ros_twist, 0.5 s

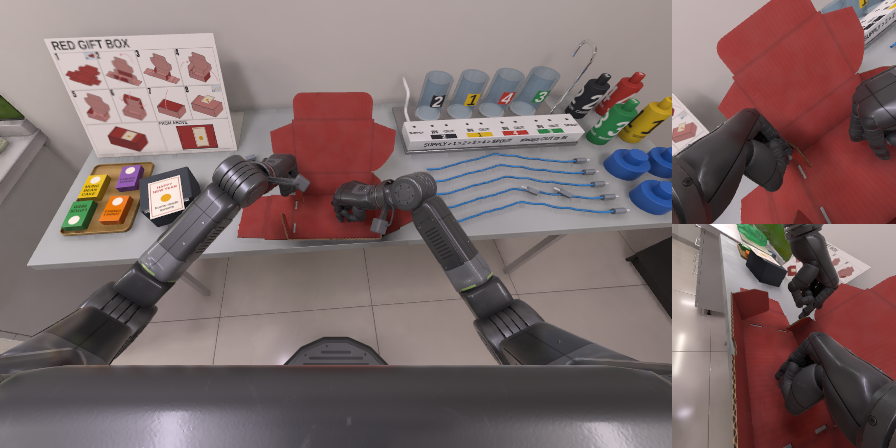R 439 -12 875, 2 23 -97, 52 83 21, 0, tips 21 44 80, 18 45 123, 6 44 75, -10 40 66, -22 39 60. L 500 103 927, 16 -17 -97, -97 16 -19, 0, tips 21 -44 80, 18 -46 124, 7 -44 74, -10 -40 66, -22 -39 60. Base. Head 0 58. Camera 58 1 1456, 53 0 -85, 0 -100 0

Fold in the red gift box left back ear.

right_twist: {linear: {x: 0.001, y: -0.002, z: 0.000}, angular: {x: 0.00, y: 0.00, z: 0.00}}
right_gripper: {position: 0.000}
right_thumb: {thumb_x: 0.000, thumb_y: 0.000, thumb_z: 0.000}
right_index: {index_x: 0.002, index_y: 0.000, index_z: 0.000}
right_middle: {middle_x: 0.000, middle_y: 0.000, middle_z: 0.000}
right_ring: {ring_x: 0.000, ring_y: 0.000, ring_z: 0.000}
right_little: {little_x: 0.000, little_y: 0.000, little_z: 0.000}
left_twist: {linear: {x: 0.023, y: -0.030, z: -0.013}, angular: {x: 0.06, y: -0.02, z: 0.03}}
left_gripper: {position: 0.000}
left_thumb: {thumb_x: 0.000, thumb_y: 0.000, thumb_z: 0.000}
left_index: {index_x: 0.000, index_y: 0.000, index_z: 0.000}
left_middle: {middle_x: 0.000, middle_y: 0.000, middle_z: 0.000}
left_ring: {ring_x: 0.000, ring_y: 0.000, ring_z: 0.000}
left_little: {little_x: 0.000, little_y: 0.000, little_z: 0.000}
cmd_vel: {linear: {x: 0.000, y: 0.000}, angular: {z: 0.000}}
head: {pan: 0.00, tilt: 0.00}
